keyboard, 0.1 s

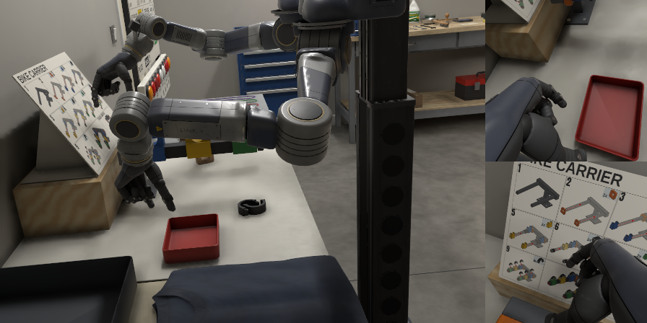R -371 279 1330, 3 89 -46, -100 0 -6, 49, tips 15 3 125, 15 91 125, 6 43 74, -10 40 66, -22 39 59. L -208 426 963, 33 94 3, 66 -21 -72, 44, tips 15 -6 125, 15 -88 126, 6 -43 74, -10 -40 66, -21 -39 60. Base. Camera 560, -3 34 94, 100 8 0

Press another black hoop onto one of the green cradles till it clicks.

R> x1 L> d11 f9 w3 i1 e4 l1
